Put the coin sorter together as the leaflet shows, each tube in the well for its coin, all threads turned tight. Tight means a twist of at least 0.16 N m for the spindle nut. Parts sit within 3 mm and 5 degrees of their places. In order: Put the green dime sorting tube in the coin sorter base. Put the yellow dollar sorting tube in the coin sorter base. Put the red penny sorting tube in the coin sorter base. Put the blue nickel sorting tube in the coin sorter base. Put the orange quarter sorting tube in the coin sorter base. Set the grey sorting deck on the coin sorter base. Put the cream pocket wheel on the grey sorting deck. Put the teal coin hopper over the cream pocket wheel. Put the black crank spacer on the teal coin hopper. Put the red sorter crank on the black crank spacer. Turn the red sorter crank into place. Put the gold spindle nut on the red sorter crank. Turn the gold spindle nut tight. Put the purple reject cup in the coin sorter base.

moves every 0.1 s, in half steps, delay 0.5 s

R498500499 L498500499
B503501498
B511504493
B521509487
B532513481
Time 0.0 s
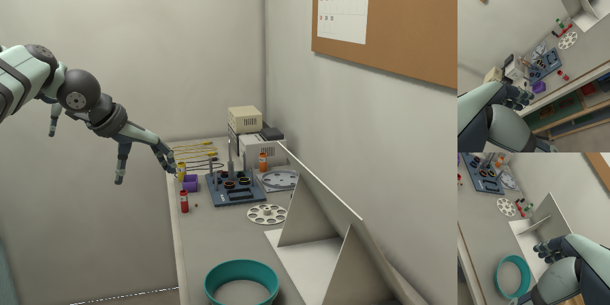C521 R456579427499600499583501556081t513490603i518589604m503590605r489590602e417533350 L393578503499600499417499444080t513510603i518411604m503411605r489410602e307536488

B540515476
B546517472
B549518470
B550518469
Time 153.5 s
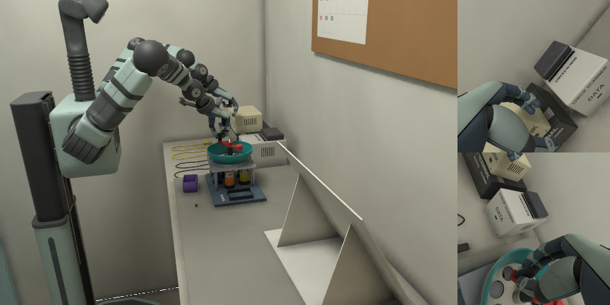C521 R486612581500600500582500558009t512529603i520551605m505550604r492534553e449535505 L493610646500600500402500483045t512490605i520432605m506432605r491466555e407543665

R496500475500486500500r500501500
R498500475500486500500t502501499r500500501
R500500476500486500500m500501500r500500502
R502500478500486500500t501500500
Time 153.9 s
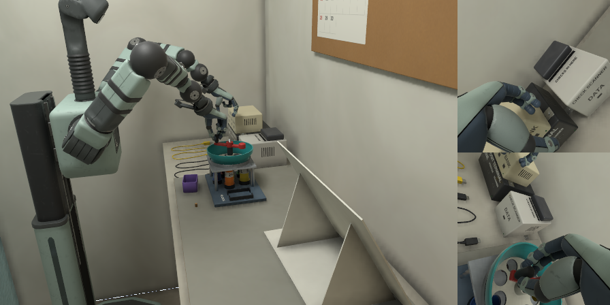C521 R484612577500600500575500566009t511529604i520551605m505549604r492534550e449535497 L493610646500600500402500483045t512490605i520432605m506432605r491466555e407543665

R506500479500488500500i499499499r500500502
R508500479500486500500m500501501
R510500477500486500500t501501500r500499502
R512502478500486500500i500499500e507520473
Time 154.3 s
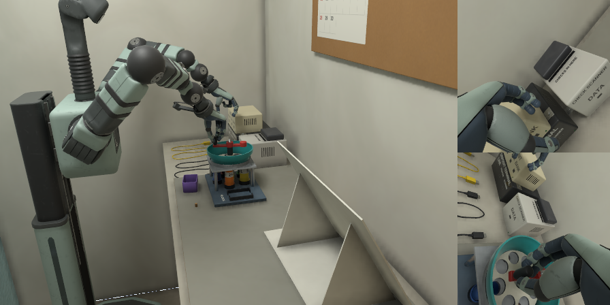C521 R484612571500600500567500574009t512528604i520551606m505549604r492535550e449537490 L493610646500600500402500483045t512490605i520432605m506432605r491466555e407543665

R514500480500484500500
R517500483500484500500
R517500485500486500500
R516500489500486500500r500500501
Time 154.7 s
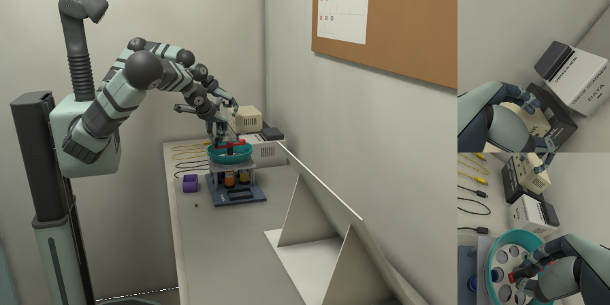C521 R485612567500600500559500581011t513527604i520551605m505550605r492534553e449540484 L493610646500600500402500483045t512490605i520432605m506432605r491466555e407543665

R518500491500486500500i500499500
R520500491500488500500
R519500493500486500500
R525500496500482500500
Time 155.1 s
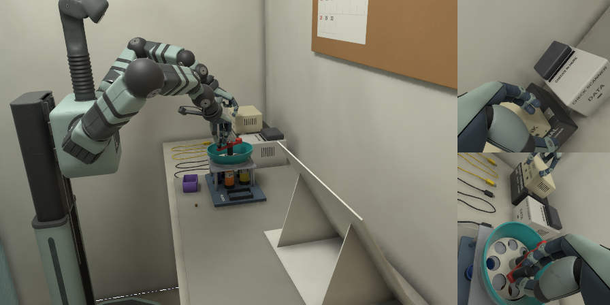C521 R489612563500600500549500587011t513527604i520551605m505550605r492534554e450543480 L493610646500600500402500483045t512490605i520432605m506432605r491466555e407543665

R529500499500480500500t499500500
R518500499i500501500m500501500
R506502499500496500500r500500501
hold
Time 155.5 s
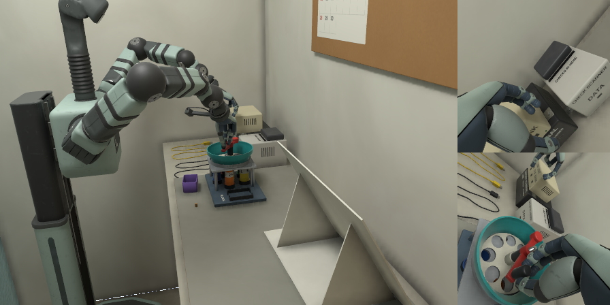C521 R494612561500600500538500592011t513527604i520551605m505550605r492534555e451545479 L493610646500600500402500483045t512490605i520432605m506432605r491466555e407543665

hold
hold
hold
Rt500496500i500503500m500504500
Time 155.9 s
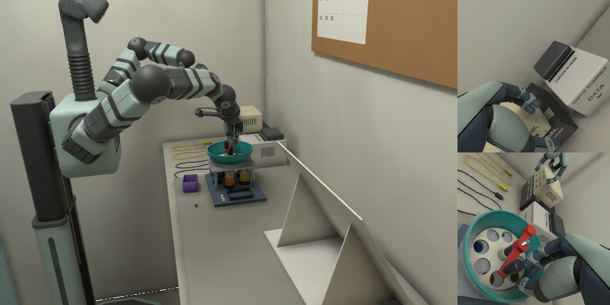C521 R498612561499600500530500596011t512527604i520551605m505551605r492534555e453546481 L493610646500600500402500483045t512490605i520432605m506432605r491466555e407543665

Rt500493500i500507500m500507500
Rt500492500i500508500m500508500
Rm500506500
hold
hold
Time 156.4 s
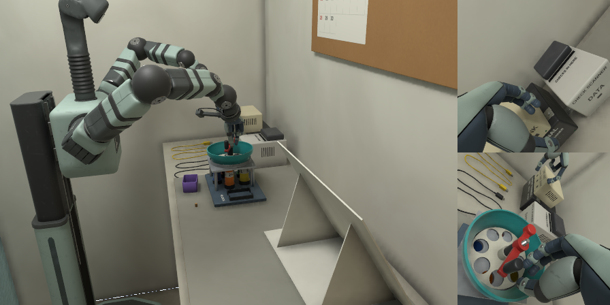C521 R498612561499600500530500596013t512526604i520552605m505552605r492534555e453546481 L493610646500600500402500483045t512490605i520432605m506432605r491466555e407543665

hold
hold
hold
hold
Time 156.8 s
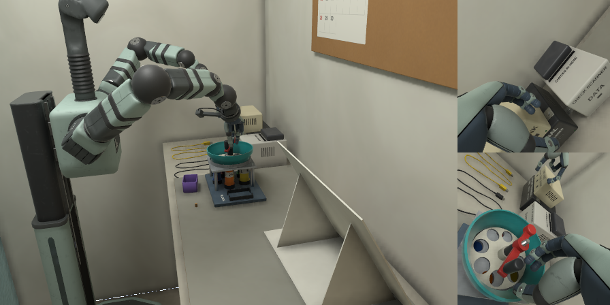C521 R498612561499600500530500596029t512519604i520560605m505561605r492534555e453546481 L493610646500600500402500483045t512490605i520432605m506432605r491466555e407543665

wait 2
R498486500
R498462500
R504460503
R515484509
R519502509
R511506506
hold
R496500497500500498500
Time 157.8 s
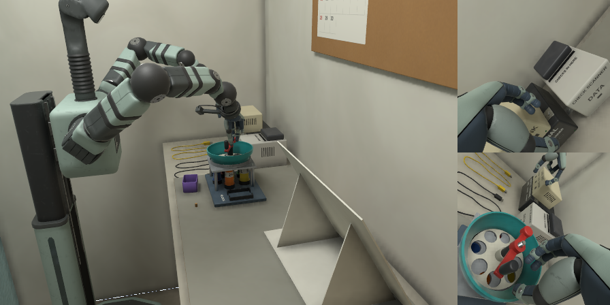C521 R499606561500600500530500596029t512519604i520560605m505561605r492534555e452544482 L493610646500600500402500483045t512490605i520432605m506432605r491466555e407543665

R496500497
hold
R498506500t501504500i500496500m500496500
R498516500t501505500i500495500m500495500
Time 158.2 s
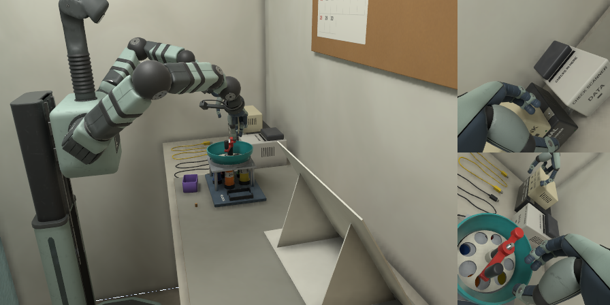C521 R502607563499600500530500596029t512519604i520560605m505561605r492534555e453544484 L493610646500600500402500483045t512490605i520432605m506432605r491466555e407543665

R500522500t500505500i500495500m500495500
R500524500500500502500t500504500i500495500m500495500
R498518500t500504500i500496500m500496500
R498508500t500502499i500498499m500498499
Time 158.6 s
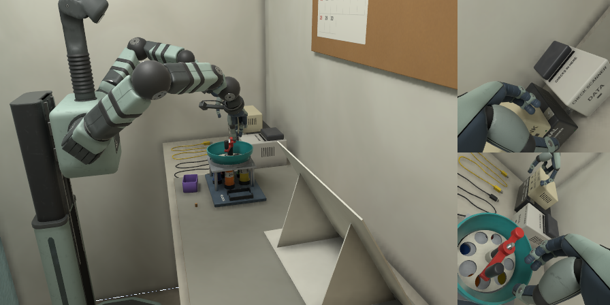C521 R501607562500600500530500596029t512519604i520560605m505561605r492534555e453544484 L493610646500600500402500483045t512490605i520432605m506432605r491466555e407543665

Rt500506499i499496499m500496499r500500498
Rt500501500i500499500m500499500r500501500
R496500499t500502500i500499500m500499500r500501500
R492500497500502500500t500498501i500501501m500501501r500500501
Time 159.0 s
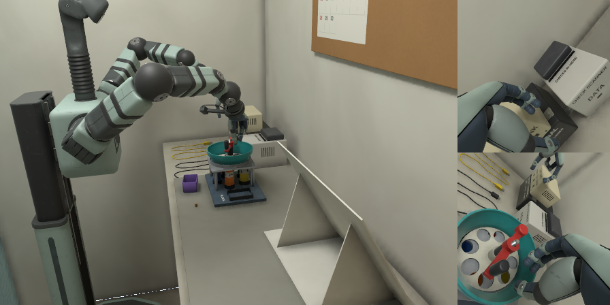C521 R502611563499600500530500596017t513525604i520554605m505554605r492534555e454546484 L493610646500600500402500483045t512490605i520432605m506432605r491466555e407543665

R490500496
R490500496500504500500i500501500
R492500497
R492500497500504500500
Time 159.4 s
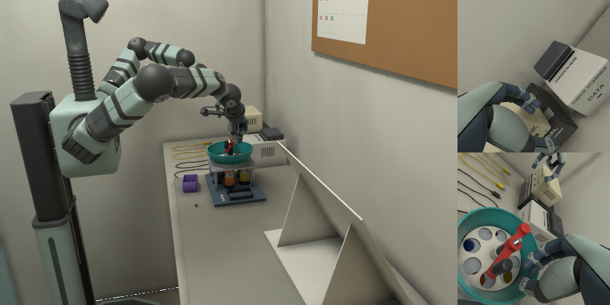C521 R501612563499600500530500596010t513528604i520551605m505551605r492534555e454546484 L493610646500600500402500483045t512490605i520432605m506432605r491466555e407543665

R492500497
R492498499500504498500
R492500499500504498500
R490500496500504500500
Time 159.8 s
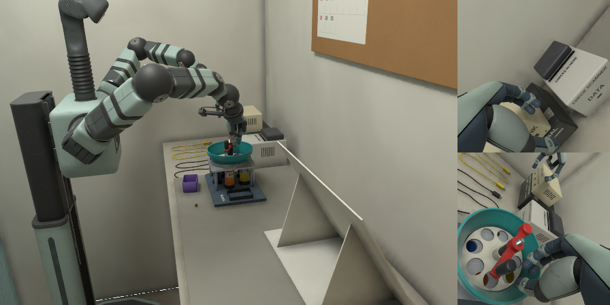C521 R500612562499600500532500595013t513527605i520552605m505552606r492534556e454546483 L493610646500600500402500483045t512490605i520432605m506432605r491466555e407543665

R492500497
R496500499500502500500
hold
hold
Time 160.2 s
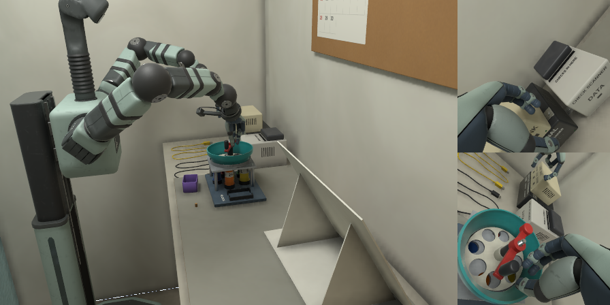C521 R499611562500600500534500594013t513527605i520552605m505552606r492534556e453545482 L493610646500600500402500483045t512490605i520432605m506432605r491466555e407543665

hold
Rt500497500i500503500m500503500
Rt500494500i500507500m500507500
Rt500492500i500508500m500508500
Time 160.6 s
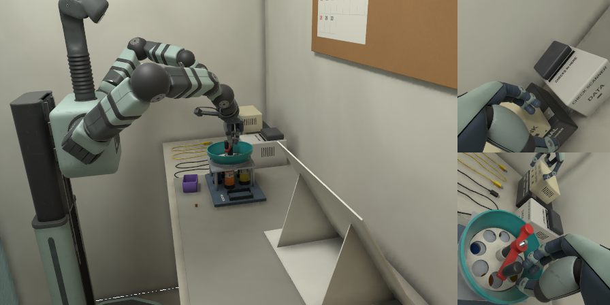C521 R498612561500600500536500593013t513527605i520552605m505552606r492534556e452545482 L493610646500600500402500483045t512490605i520432605m506432605r491466555e407543665

hold
hold
hold
hold
hold
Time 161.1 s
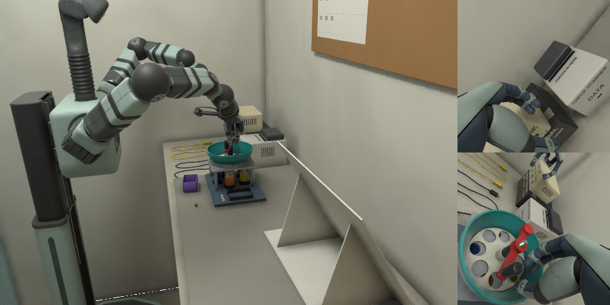C521 R498612561500600500536500593024t513521605i520558605m505558606r492534556e452545482 L493610646500600500402500483045t512490605i520432605m506432605r491466555e407543665

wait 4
R496486499
R492462499
R484460499
R471486501e492498488
R474504500
R486506498
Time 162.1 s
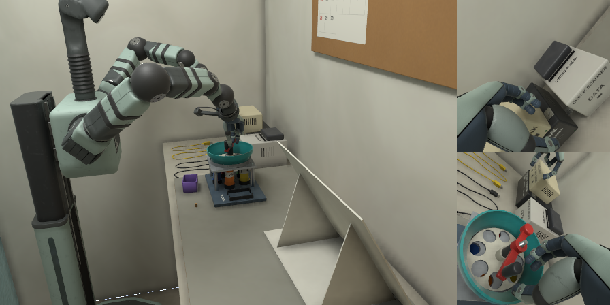C521 R498611561499600500536500593030t513518605i520560605m505561606r492534556e452545482 L493610646500600500402500483045t512490605i520432605m506432605r491466555e407543665

R496502499
hold
hold
R498510500t500505500i500497500m500496500
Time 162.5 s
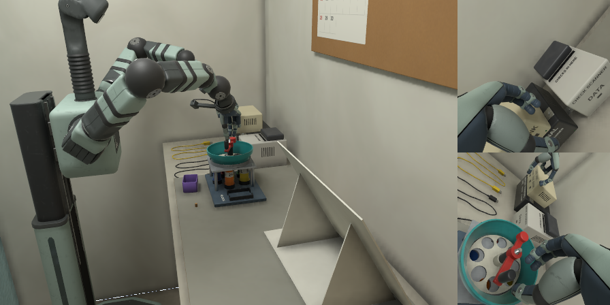C521 R494606562500600500536500593030t513518605i520560605m505561606r492534556e450543480 L493610646500600500402500483045t512490605i520432605m506432605r491466555e407543665

R498520500t500506500i500496500m500494500
R496524499t500506500i500496500m500494500
R496522499t500505499i500496500m500494499
R496514499t500503499i500496500
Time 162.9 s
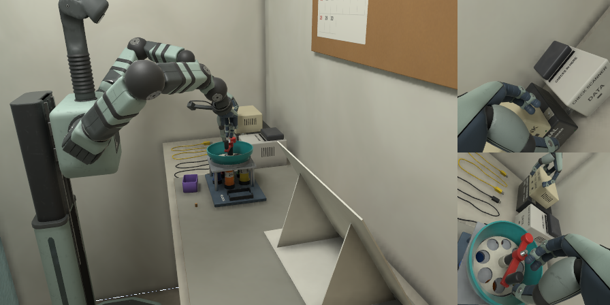C521 R493606562500600500536500593030t513518605i520560605m505561606r492534556e450543480 L493610646500600500402500483045t512490605i520432605m506432605r491466555e407543665

Rt500501500i500499500m500499500
R502500498500494500500t500504499i500500499m500499499r500500499
R506500499500486500500t501508498i500498499m500497499r500500497
R506500499500486500500t501512497i499496499m500495498
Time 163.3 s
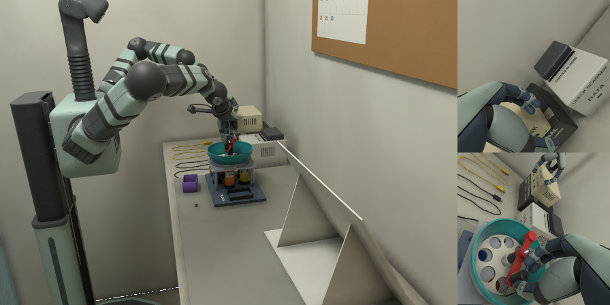C521 R493610562500600500536500593019t513524605i520556605m505555606r492534556e451545480 L493610646500600500402500483045t512490605i520432605m506432605r491466555e407543665

R504500499500486500500r500500498
R502500500500488500500t501510497i500497500m500496499r500500498
R502500502500488500500t501510497i500497500m500495499r500500498
R502500502500488500500r500500498
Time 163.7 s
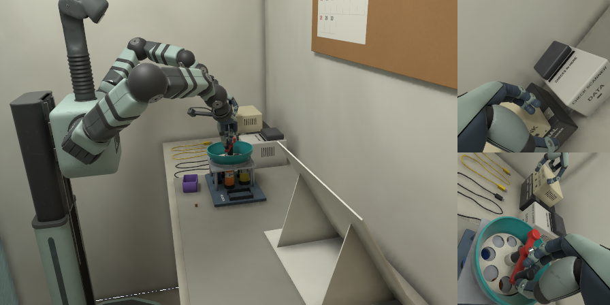C521 R494612561499600500533500594014t513526604i520554605m505552605r492534555e452545480 L493610646500600500402500483045t512490605i520432605m506432605r491466555e407543665

R504500503500488498500t500508498i500499500m499496499r500500498
R504500503500488498500t500506498i500500499m499498499r500500498
R504500501500488500500t500504499i500501500m500499499r500501498
R502500500500488500500t500503499i500502500r500501499
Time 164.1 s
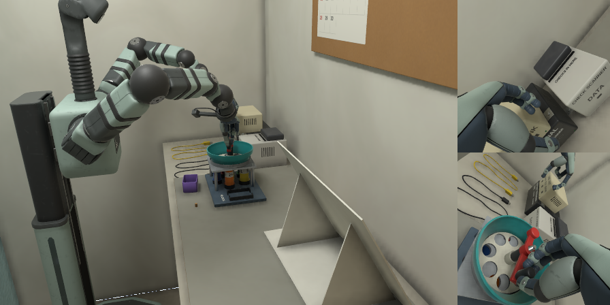C521 R495612561499600500524500597009t513529604i519551604m505550604r492534552e452546481 L493610646500600500402500483045t512490605i520432605m506432605r491466555e407543665

R502500502500488500500t500502500m501500500r500501501
R504500503500488500500r500500502
R504500501500488500500t500503499m500499500
R504502501500486500500
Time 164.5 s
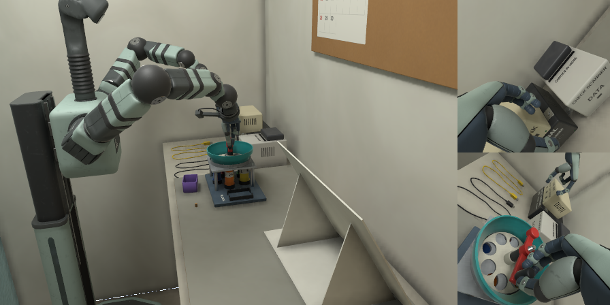C521 R496612561500600500515500599009t513528604i519551604m505549605r492534549e453546482 L493610646500600500402500483045t512490605i520432605m506432605r491466555e407543665

R504502501500486500500t500503499m499500500r500500501
R502500500500490500500m500499499
Rt500505499i500499500m500498499
Rt501507498r500500499
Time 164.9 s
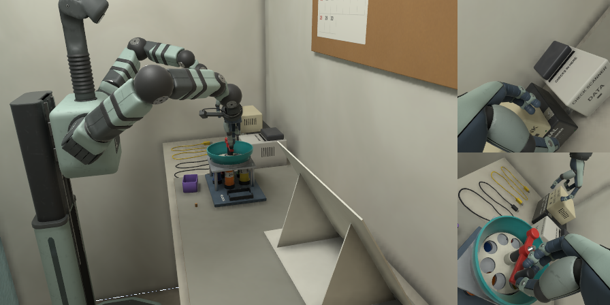C521 R497611561500600500506500600011t513527605i519552604m506550605r492535550e454547484 L493610646500600500402500483045t512490605i520432605m506432605r491466555e407543665

Ri500498500r500500498
Rt500505499i500499500
Rt500501500i500501500m500499500r500500501
Rt500499500m500501500
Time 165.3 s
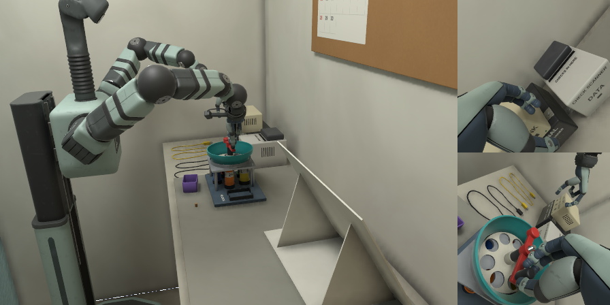C521 R498612561499600500497500600010t513528604i519552604m505550605r492535551e455547485 L493610646500600500402500483045t512490605i520432605m506432605r491466555e407543665

Rt500499500i500502500
Rt500499500m500501500
Rt500499500i500502500m500502500
Rt500497500i500503500m500503500
Rt500493500i500507500m500508500r500500501
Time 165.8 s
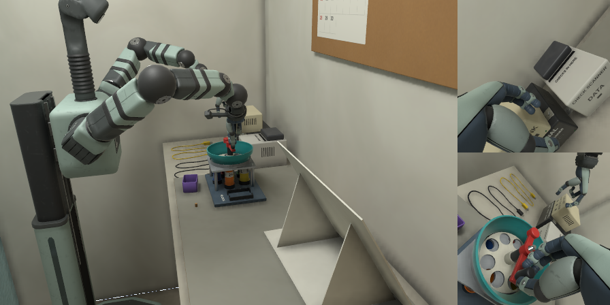C521 R498612561499600500497500600011t513527604i520552605m505550605r492535550e455547485 L493610646500600500402500483045t512490605i520432605m506432605r491466555e407543665

Rt500490500i500511501m500511500r500499503
Rt500488500i500513501m500513501r500499503
Rt500490500i500510500m500510500r500499503
Ri500505500m500506500
Ri500501500
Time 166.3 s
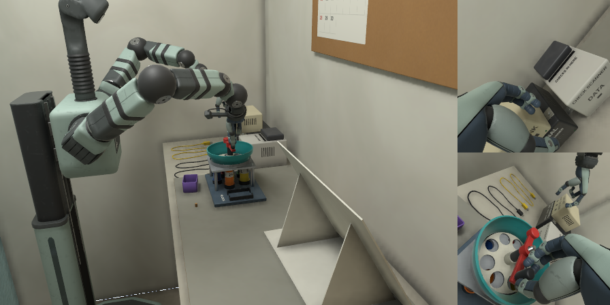C521 R498612561499600500497500600020t513523604i520556605m505554605r492535551e455547485 L493610646500600500402500483045t512490605i520432605m506432605r491466555e407543665

Ri500499500
hold
hold
hold
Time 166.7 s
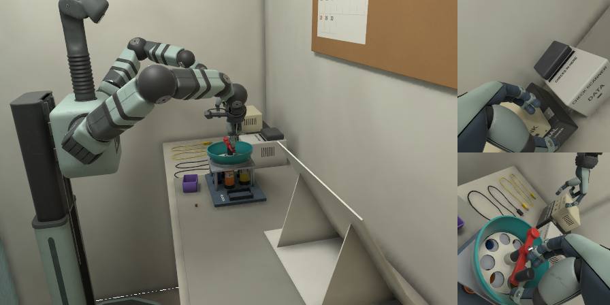C521 R498612561499600500497500600046t513510604i520570605m506568605r492534555e455547485 L493610646500600500402500483045t512490605i520432605m506432605r491466555e407543665

hold
R498496500
R498472500
R497446495500502500500
R499444471500510500500
R502462441500520500500
R507492414500530500500e469506434
R509514398500534500500
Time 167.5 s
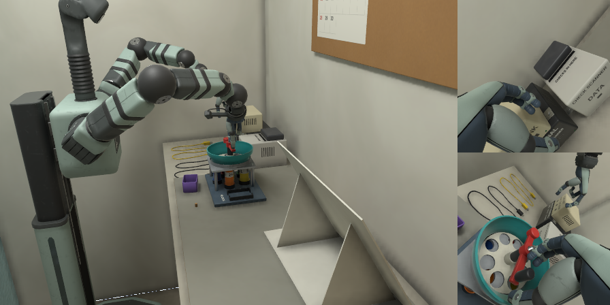C521 R498611561499600500497500600046t513510604i520569605m506568605r492534555e455546485 L493610646500600500402500483045t512490605i520432605m506432605r491466555e407543665

R510524396500534500500
R510528396500536500500
R508528396500536500500
R508526396500536500500
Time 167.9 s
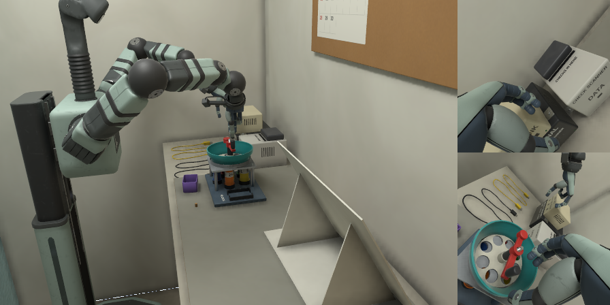C521 R499601553499600500508500600046t513510604i520569605m506568605r492534555e448544477 L493610646500600500402500483045t512490605i520432605m506432605r491466555e407543665

R509526398498536500500
R509526398498536500500e466538451
R510526396500536500500
R510526396500536500500
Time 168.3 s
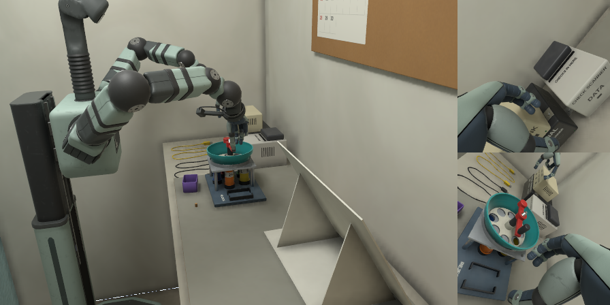C521 R502607528499600501537500593046t513510604i520569605m506568605r492534555e440549461 L493610646500600500402500483045t512490605i520432605m506432605r491466555e407543665

R510526396498536500500
R509526398498536500500e477554468
R509524398500536500500e481566468
R508526396500536500500e482562475
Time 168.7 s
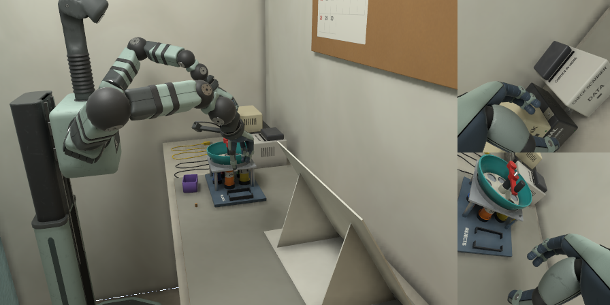C521 R504612508500600501558500581046t513510604i520569605m506568605r492534555e432557450 L493610646500600500402500483045t512490605i520432605m506432605r491466555e407543665

R508526396498536500500e481550480
R507526398498536500500
R509526400498536500500
R509526398500536500500
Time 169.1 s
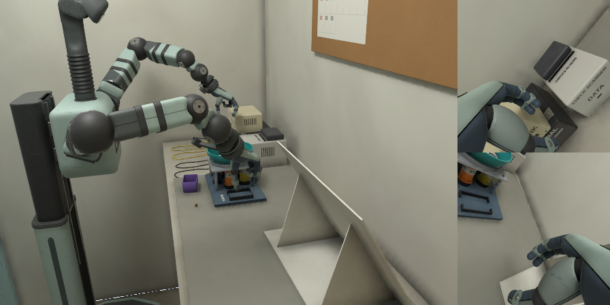C521 R506617486500600501578500562046t513510604i520569605m506568605r492534555e426569442 L493610646500600500402500483045t512490605i520432605m506432605r491466555e407543665

R510526396500536500500
R507524398498536500500
R507524398498536500500
R509524398500536500500
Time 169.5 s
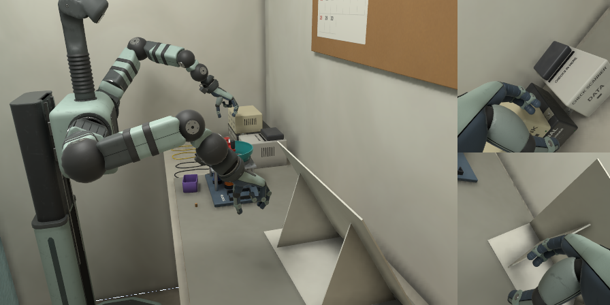C521 R509624460500600500593500536046t513510604i520569605m506568605r492534555e422578439 L493610646500600500402500483045t512490605i520432605m506432605r491466555e407543665

R509526398500536500500
R509526398498536500500
R509524398498536500500
R510524396498536500500
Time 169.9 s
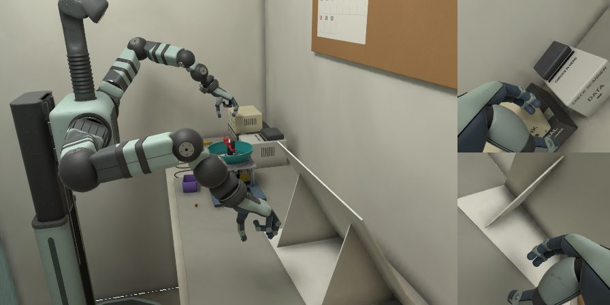C521 R511629440500600501599500513046t513510604i520569605m506568605r492534555e421581438 L493610646500600500402500483045t512490605i520432605m506432605r491466555e407543665

R510526396498536500500
R509526402498534498500
R508530420498528498500
R506532444498520500500
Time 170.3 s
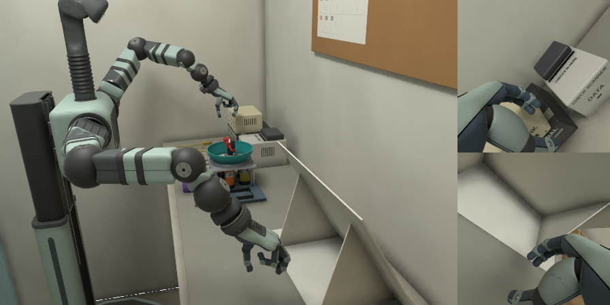C521 R513635418499600501599501486046t513510604i520569605m506568605r492534555e427577441 L493610646500600500402500483045t512490605i520432605m506432605r491466555e407543665

R501522472500510500500
hold
L496500501
hold
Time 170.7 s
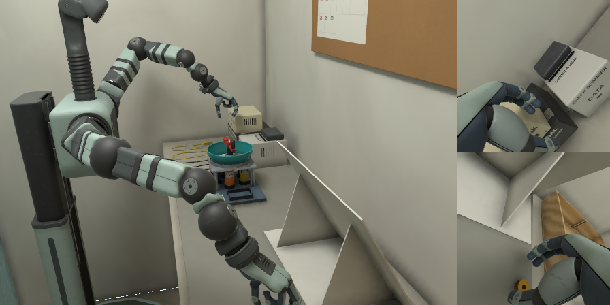C521 R516641394500600500591500459046t513510604i520569605m506568605r492534555e441580448 L493610646500600500402500483045t512490605i520432605m506432605r491466555e407543665

R498500500
hold
R498506502t500504500i500497500m500497500
R496516501t500503500i500499500m500499500
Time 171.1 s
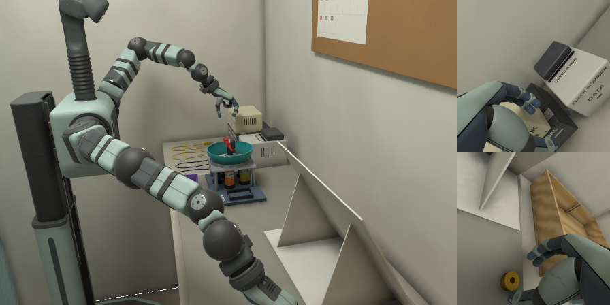C521 R516644391500600501589501455046t513510604i520569605m506568605r492534555e445586451 L493610646500600500402500483045t512490605i520432605m506432605r491466555e407543665

R494524499t500508500i500497500m500497500r500500499
R496528499t500502500r500500501
R498528502t500503500r500501500
R498526502t500507499i500495500m500496500r500501499
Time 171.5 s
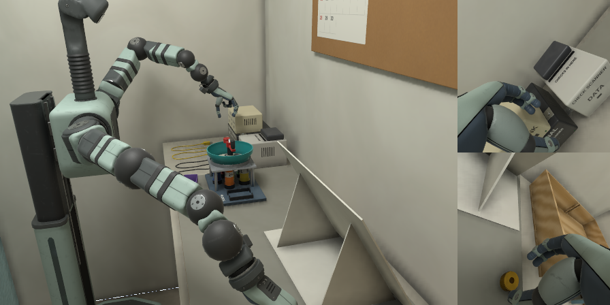C521 R516644391500600501589500455046t513510604i520568605m506568605r492534555e445586451 L493610646500600500402500483045t512490605i520432605m506432605r491466555e407543665

R498518502t500499500i500499500m500499500r500500501
Rr500499501
Rt500496500
Rt500495500
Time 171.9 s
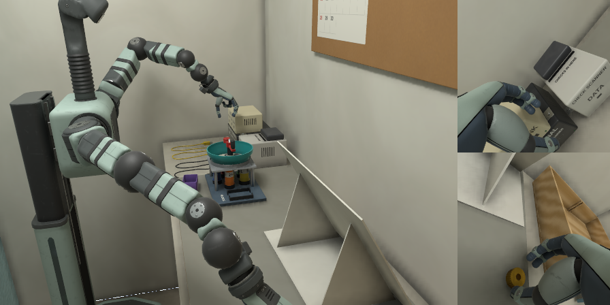C521 R516651391499600500589501455037t513515605i520565605m505565605r492534555e445589451 L493610646500600500402500483045t512490605i520432605m506432605r491466555e407543665

R498504502
Rt500502500i500497500m500497500
Rt500507500i500493500m500494500
Rt500510500i500490500m500490500
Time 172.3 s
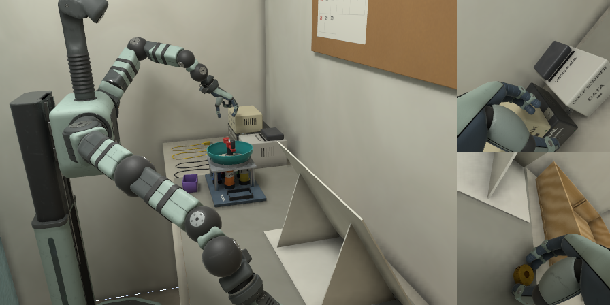C521 R516653391500600500589500455034t512516604i520564605m505564605r492533556e445591451 L493610646500600500402500483045t512490605i520432605m506432605r491466555e407543665

Rt500511500i500488500m500490500
Rt501513497i500495498m500495498r500501499
Rt503526491i499491496m499491495r500500497
Rt505536484i498487494m499487493
Rt504533486i498485495r500500498
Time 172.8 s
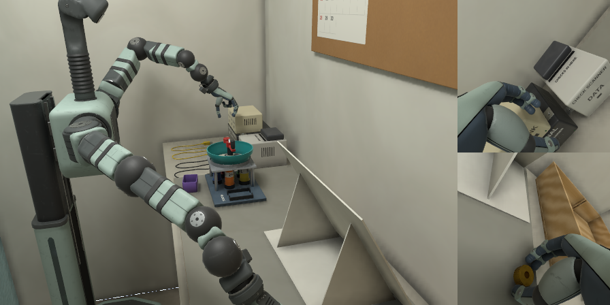C521 R516652391500600501589500455027t512518605i520558605m505558605r492533556e445591451 L493610646500600500402500483045t512490605i520432605m506432605r491466555e407543665

R501490504t504532486i498484495m500487495r500500498
R499466516i498483494m500486494r500500498
R493454541500498498500t504527488i497484494m499486494r500500498
R487460573500494500500t503520493i497487496m499489496r500500498
